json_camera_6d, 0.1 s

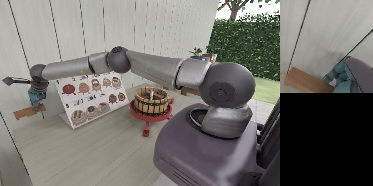R -545 73 666, -18 94 31, -71 -34 61, 10, tips 14 29 124, 16 65 125, 7 43 66, -10 41 58, -21 40 53. Base. Camera 1233, 6 -91 -41
{"arm": {"position": [-0.545, 0.073, 0.666], "rotation": [-0.678, 0.110, -0.727, -0.714, -0.336, 0.615], "gripper": 0.010, "thumb": [0.014, 0.029, 0.124], "index": [0.016, 0.065, 0.125], "middle": [0.007, 0.043, 0.066], "ring": [-0.010, 0.041, 0.058], "little": [-0.021, 0.040, 0.053]}, "base": [0.000, 0.000, 0.000]}

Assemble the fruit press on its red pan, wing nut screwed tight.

{"arm": {"position": [-0.541, 0.006, 0.636], "rotation": [-0.764, 0.068, -0.641, -0.617, -0.365, 0.697], "gripper": 0.000, "thumb": [0.021, 0.066, 0.107], "index": [0.022, 0.028, 0.106], "middle": [0.007, 0.043, 0.063], "ring": [-0.010, 0.041, 0.057], "little": [-0.021, 0.040, 0.052]}, "base": [0.000, 0.000, 0.000]}
